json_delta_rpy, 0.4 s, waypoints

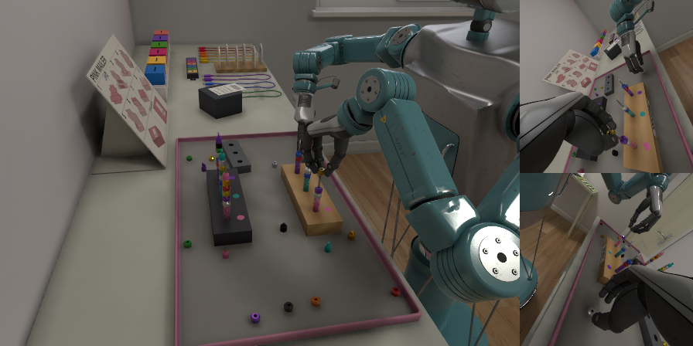R 386 -201 54, 1 0 -100, 35 94 1, 27, tips 15 26 125, 24 68 125, 7 68 126. L 434 76 148, 0 0 -100, -57 82 0, 8, tips 15 -35 124, 24 -56 125, 6 -59 125. Base. Camera 686 693 547, -17 -83 -54, -98 18 3

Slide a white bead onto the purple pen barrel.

{"right": {"grip": 0.29, "thumb": {"thumb_x": 0.1, "thumb_y": -0.2, "thumb_z": 0.0}, "index": {"index_x": 0.0, "index_y": 0.1, "index_z": 0.0}, "middle": {"middle_x": 0.0, "middle_y": -0.1, "middle_z": 0.0}}, "left": {"position": {"x": 0.1, "y": -0.1, "z": -9.8}, "grip": 0.00, "thumb": {"thumb_x": 0.9, "thumb_y": -9.3, "thumb_z": -2.9}, "index": {"index_x": -1.0, "index_y": 3.9, "index_z": -1.0}, "middle": {"middle_x": -0.2, "middle_y": 5.0, "middle_z": -2.0}}}
